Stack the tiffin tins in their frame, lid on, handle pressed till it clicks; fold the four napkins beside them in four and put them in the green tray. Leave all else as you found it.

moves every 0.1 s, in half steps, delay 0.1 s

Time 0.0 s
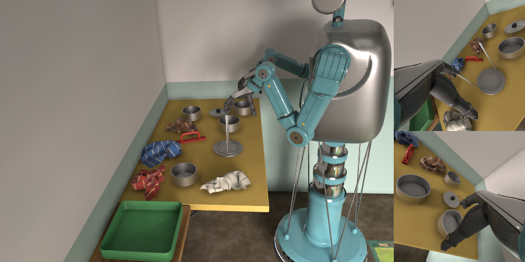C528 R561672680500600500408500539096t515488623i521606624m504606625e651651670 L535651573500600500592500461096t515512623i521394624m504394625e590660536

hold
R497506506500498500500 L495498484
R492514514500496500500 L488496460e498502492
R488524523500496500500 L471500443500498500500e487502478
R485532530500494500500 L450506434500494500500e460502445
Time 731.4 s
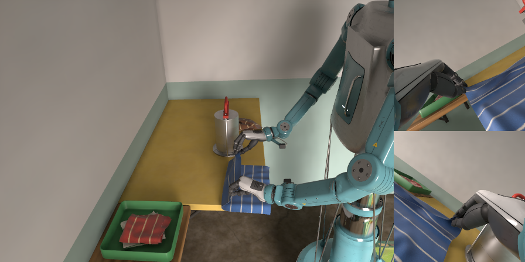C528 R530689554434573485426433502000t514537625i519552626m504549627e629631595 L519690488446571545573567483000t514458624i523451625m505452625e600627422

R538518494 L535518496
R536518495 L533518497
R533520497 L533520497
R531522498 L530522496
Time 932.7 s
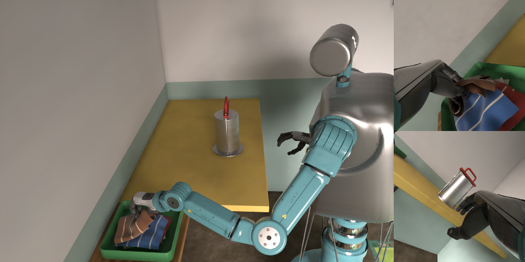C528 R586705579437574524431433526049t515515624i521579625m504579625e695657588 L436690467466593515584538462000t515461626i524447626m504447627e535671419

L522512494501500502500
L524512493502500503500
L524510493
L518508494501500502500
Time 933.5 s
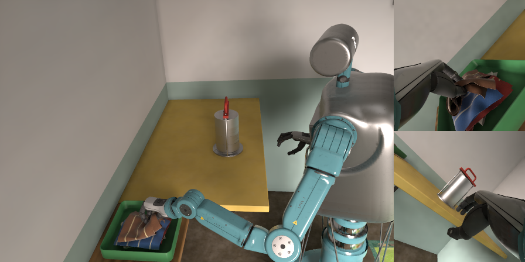C528 R586705579437574524431433526049t515515624i521579625m504579625e695657588 L443694465463591517583541462000t515461626i524447626m504447627e543675414

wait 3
L497500502501496502500t501481493i497512495m500507496
L493500504501490502500t501487496i497507497m500504497
L491498505500490500500t500500498i498497499m500496498
L493496504500492500500t500498499i498500499m500500499
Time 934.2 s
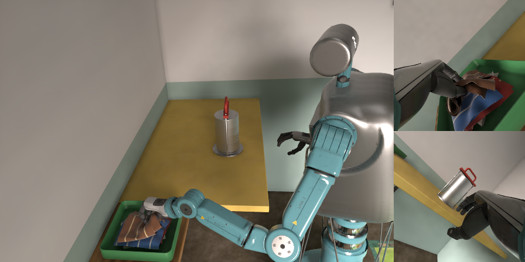C528 R586705579437574524431433526049t515515624i521579625m504579625e695657588 L443694465462591516584541465000t515461626i523447626m504447626e543676416

L496496505t500505499i499494499m500494499
Lt501503499i499497499m500498500
L498498504t501508499i499491499m500493500
L498496504t500502500i500498500m500498500
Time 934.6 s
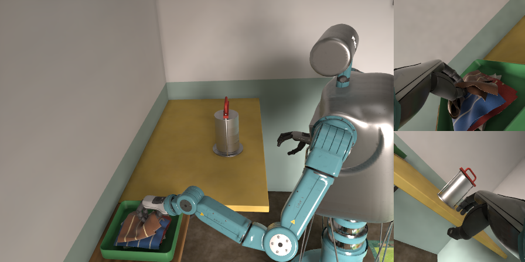C528 R586705579437574524431433526049t515515624i521579625m504579625e695657588 L442693466462591515585541468006t515464624i521443625m504442625e543677418

L500496504t500507500i500494500m500493500
Lt500510500i501491501m500490500
Lt500515500i500485500m500485500
Lt500518500i500482500m500484500
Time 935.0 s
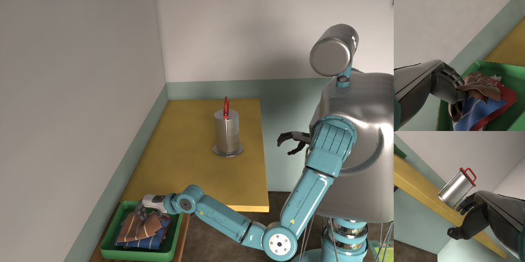C528 R586705579437574524431433526049t515515624i521579625m504579625e695657588 L442692467462591515585541468020t515470624i521436625m504436625e542677419

Lt500518500i500482500m500482500
Lt500513500
hold
hold
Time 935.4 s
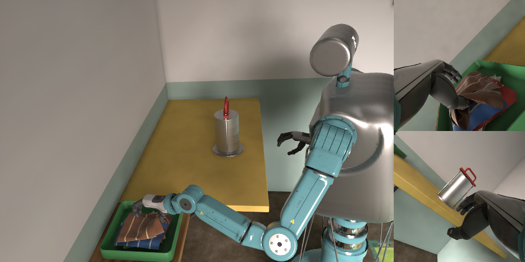C528 R586705579437574524431433526049t515515624i521579625m504579625e695657588 L442692467462591515585541468060t515491624i521415625m504415625e542677419

hold
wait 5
L500500496t500504500i500496500m500496500
L500500488t500502500i500498500m500498500
L502500480t500504500i500496500m500496500
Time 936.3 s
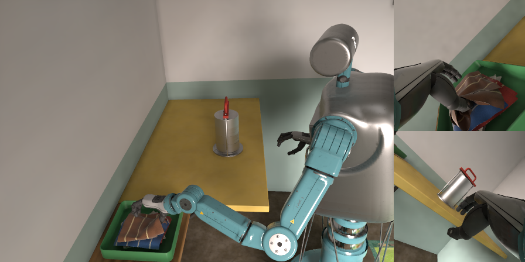C528 R586705579437574524431433526049t515515624i521579625m504579625e695657588 L442692466462591515585541468066t515494624i521412625m504412625e542677418

L503500477
L504502475
L504504475
L503504473t500501500
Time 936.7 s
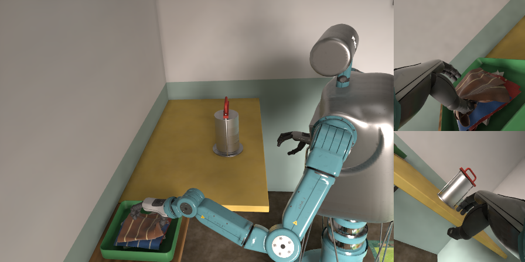C528 R586705579437574524431433526049t515515624i521579625m504579625e695657588 L442692462462591515585541468073t515497624i521409625m504409625e544676415

L503502473
L503500473
L505500474
L505498474
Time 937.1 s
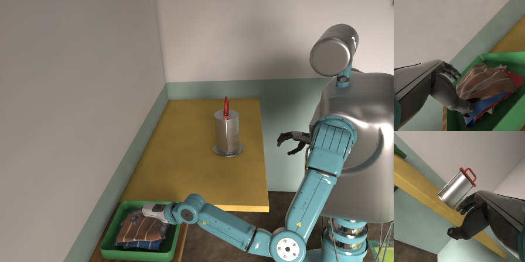C528 R586705579437574524431433526049t515515624i521579625m504579625e695657588 L443693456462591515585541468075t515498624i521409625m504409625e546674411

L506496475t500499500
L509490476
L514482480
L515472486t500495500i500503500m500502500
